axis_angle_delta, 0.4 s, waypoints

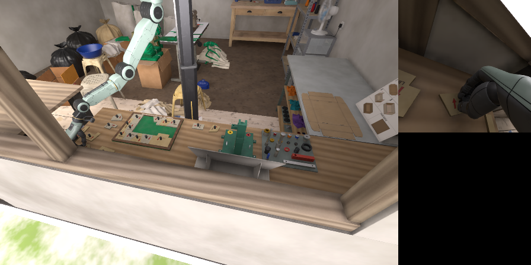R 636 494 28, 0 0 -100, 72 69 0, 5, tips 19 43 149, 31 68 150, 8 67 149, -13 49 72. Base. Camera -7 1377 886, -10 -71 -70, -99 16 -2

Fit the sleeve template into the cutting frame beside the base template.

position: -0.1 -0.1 3.3; rotation: -0.99 0.12 -0.07 0.1; gripper: 0.0; thumb: 0.1 0.7 -0.2; index: -0.1 -0.3 -0.2; middle: 0.0 -0.2 -0.1; ring: 0.0 0.2 -0.3
base: 0.0 0.0 0.0
